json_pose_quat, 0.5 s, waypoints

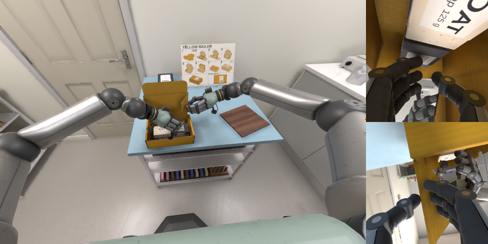R 623 -88 134, -2 94 -34, -99 2 11, 13, tips 0 -18 144, 23 4 145, 0 12 146, -23 22 146. L 563 -25 84, 25 -68 -69, 94 33 1, 13, tips 0 16 145, 23 -15 147, 0 -14 147, -23 -15 147. Base. Head -6 47. Camera 133 -7 549, 68 -7 -73, -10 -99 0
{"right": {"position": [0.623, -0.088, 0.134], "rotation": [0.374, -0.550, 0.607, 0.434], "gripper": 0.013, "thumb": [0.000, -0.018, 0.144], "index": [0.023, 0.004, 0.145], "middle": [0.000, 0.012, 0.146], "ring": [-0.023, 0.022, 0.146]}, "left": {"position": [0.563, -0.025, 0.084], "rotation": [0.325, 0.532, 0.749, -0.226], "gripper": 0.013, "thumb": [0.000, 0.016, 0.145], "index": [0.023, -0.015, 0.147], "middle": [0.000, -0.014, 0.147], "ring": [-0.023, -0.015, 0.147]}, "base": [0.000, 0.000, 0.000], "head": [-0.101, 0.819]}

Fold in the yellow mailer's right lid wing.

{"right": {"position": [0.626, -0.151, 0.154], "rotation": [0.365, -0.573, 0.617, 0.397], "gripper": 0.040, "thumb": [0.000, -0.032, 0.145], "index": [0.023, 0.027, 0.146], "middle": [0.000, 0.029, 0.147], "ring": [-0.023, 0.034, 0.146]}, "left": {"position": [0.558, -0.027, 0.069], "rotation": [0.319, 0.533, 0.750, -0.226], "index": [0.023, -0.042, 0.152]}, "base": [0.000, 0.000, 0.001]}
